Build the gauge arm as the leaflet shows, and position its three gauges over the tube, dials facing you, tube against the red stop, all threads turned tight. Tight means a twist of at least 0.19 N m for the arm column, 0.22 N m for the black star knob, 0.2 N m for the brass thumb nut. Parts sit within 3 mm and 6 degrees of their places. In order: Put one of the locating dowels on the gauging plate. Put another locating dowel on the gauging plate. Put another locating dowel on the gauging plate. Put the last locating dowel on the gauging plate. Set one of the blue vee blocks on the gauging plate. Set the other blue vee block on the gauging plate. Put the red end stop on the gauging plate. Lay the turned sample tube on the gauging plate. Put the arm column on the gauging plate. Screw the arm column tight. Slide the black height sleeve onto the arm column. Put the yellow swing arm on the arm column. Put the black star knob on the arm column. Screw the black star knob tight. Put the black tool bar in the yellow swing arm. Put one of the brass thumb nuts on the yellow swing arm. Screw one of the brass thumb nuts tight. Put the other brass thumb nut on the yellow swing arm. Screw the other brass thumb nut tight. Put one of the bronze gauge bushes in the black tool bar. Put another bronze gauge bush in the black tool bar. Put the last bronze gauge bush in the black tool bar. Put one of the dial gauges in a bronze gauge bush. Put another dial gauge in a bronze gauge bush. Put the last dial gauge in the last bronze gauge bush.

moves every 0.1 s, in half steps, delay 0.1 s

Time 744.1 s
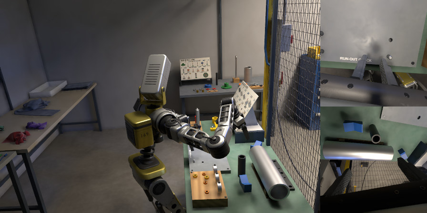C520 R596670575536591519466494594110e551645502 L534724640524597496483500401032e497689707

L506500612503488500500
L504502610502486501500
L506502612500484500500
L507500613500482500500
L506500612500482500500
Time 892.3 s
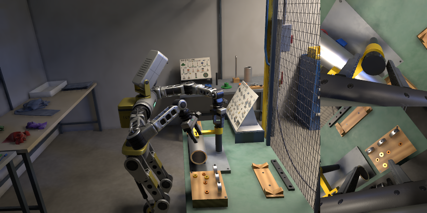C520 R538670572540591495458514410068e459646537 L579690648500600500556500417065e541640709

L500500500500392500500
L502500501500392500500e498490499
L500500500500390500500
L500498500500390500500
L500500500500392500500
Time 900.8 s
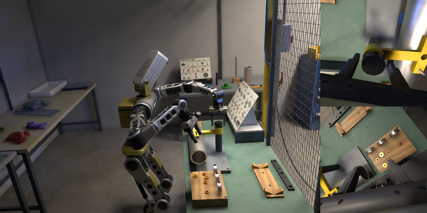C520 R538670572540591495458514410068e460646537 L579690648500600500401500510065e541636709

L499500502500478500500
hold
hold
L500500500500516500473
L500500500500534500500
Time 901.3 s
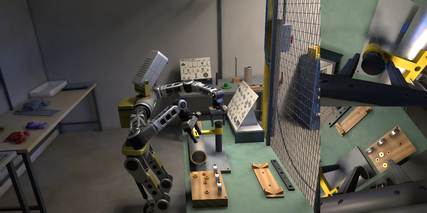C520 R538670572540591495458514410068e460646537 L579690648500600500400500492065e541636709

L500500500502566501500
L500500500502594501500
L500500500500606500500
L498500499502608501500
L497500500502608501500
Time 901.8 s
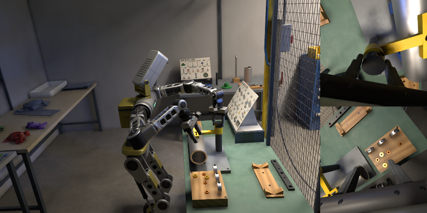C520 R538670572540591495458514410068e460646537 L579690648500600500423500563051e541637709

L499500502502610501500
L499500502502610501500
L499500502502610501500
L499500502502608501500
L499500502503608500500
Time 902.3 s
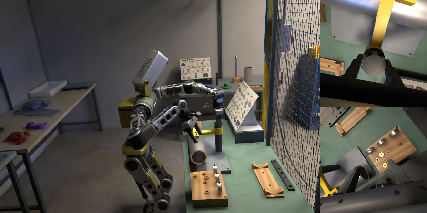C520 R538670572540591495458514410068e459646537 L579691648500600499515500599051e541638710

L499500502503610500500
L499500502503610500500
L499500502503608500500
L499500502501608498500
L499500502501610498500
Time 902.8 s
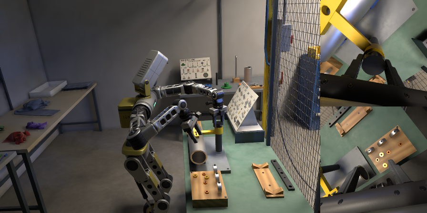C520 R538670572540591495458514410068e460646537 L579691648500600499588501548051e541639710

L500500503501610498500
L500500503501608498500
L500500503501608498500
L500500503500610497500
L502500501500610497500
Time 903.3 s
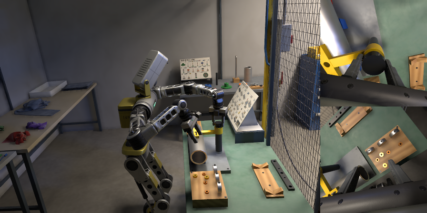C520 R538670572540591495458514410068e459646537 L579691648499600500581500441051e541640709

L502500501500608497500
L502500501500608497500
L502500501498610499500
L502500501498610499500
L500500500498608499500
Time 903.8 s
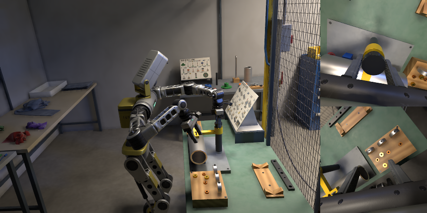C520 R538670572540591495458514410068e460646537 L579691648499600500491500400051e541641709

L500500500500600500500
L500500500500564500500
hold
hold
hold
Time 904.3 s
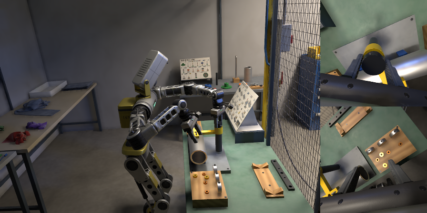C520 R538670572540591495458514410068e460646537 L579691648500600500437500422051e541641709

L500500500500486500514
L500500500500466500500
L500500500498434499500
L500500500498406499500
L500500500500394500500
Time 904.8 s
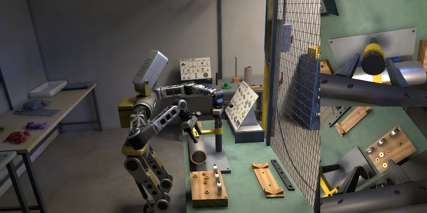C520 R538670572540591495458514410068e460646537 L579691648500600500469500405065e541641710

L500500500499392502500
L500500500500392500500
L500500500500392500500
L500500500498390499500
L500500500498390499500
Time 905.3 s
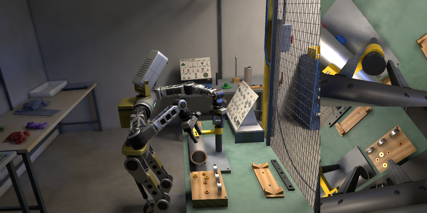C520 R538670572540591495458514410068e460646537 L579691648500600500565500424065e541641709

L500500500500392500500
L500500500500392500500e498490499
L500500500500392500500
L500498500498390499500
L500500500500390500500
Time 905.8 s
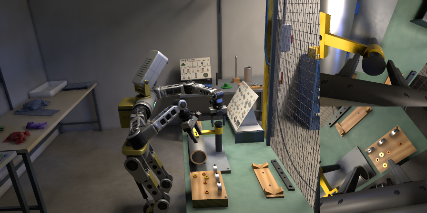C520 R538670572540591495458514410068e459646537 L579691648500600500600500506065e541639710

L502500501500392500500
L500500500500392500500
L500500500498392499500
L500500500498392499500
L500500500500390500500
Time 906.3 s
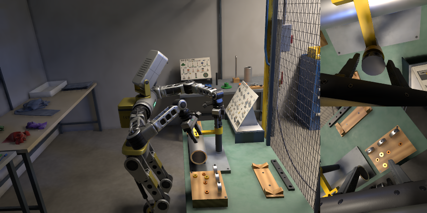C520 R538670572540591495458514410068e459646537 L579691648501600500537500593065e541638709

L500500500500390500500
L500500500500392500500
L500500500500392500500
L500500500500392500500
L498500499500392500500
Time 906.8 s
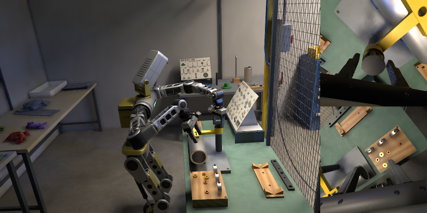C520 R538670572540591495458514410068e459646537 L579691648500600501440499580065e541638709

L500500500498390499500
L500500500498390499500
L500500500499398502500
L500500500499438502500
L500500500500478500500
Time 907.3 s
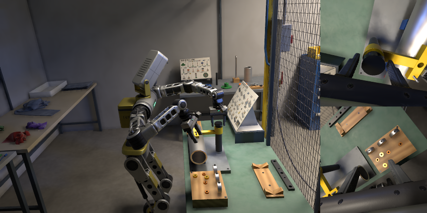C520 R538670572540591495458514410068e459646537 L579691648499600500400499496065e541636709

hold
hold
L500500500500516500473
L500500500500534500500
L500500500500566500500
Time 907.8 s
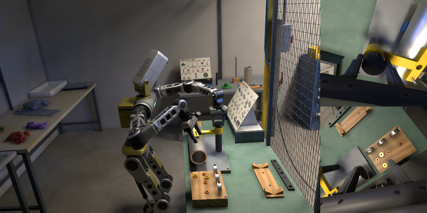C520 R538670572540591495458514410068e459646537 L579691648500600500400500500051e541636709

L500500500502594501500
L500500500502606501500
L499500502500608500500
L499500502500610500500
L499500502502610501500
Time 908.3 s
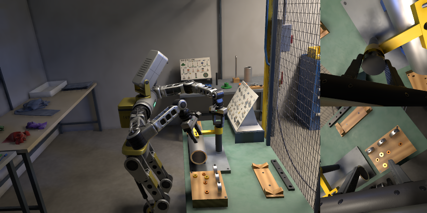C520 R538670572540591495458514410068e459646537 L579691648500600500438500578051e541638709

L499500502500608500500
L499500502500608500500
L499500502501610498500
L499500502501610498500
L499500502503608500500
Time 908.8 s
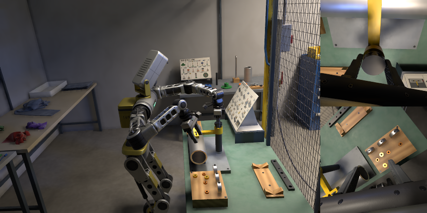C520 R538670572540591495458514410068e459646537 L579691648500600500535500594051e541639710

L499500502503608500500
L499500502503610500500
L499498502503610500500
L499498502501608498500
L499498502501608498500
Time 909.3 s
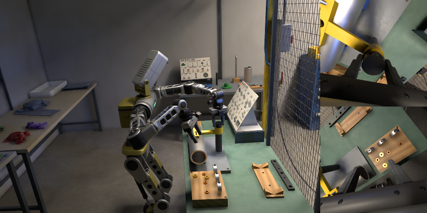C520 R538670572540591495458514410068e459646537 L579691648500600499598500519051e541640710

L499498502501610498500
L499498502501610498500
L499498502501610498500
L500498500501610498500
L502498501501608498500
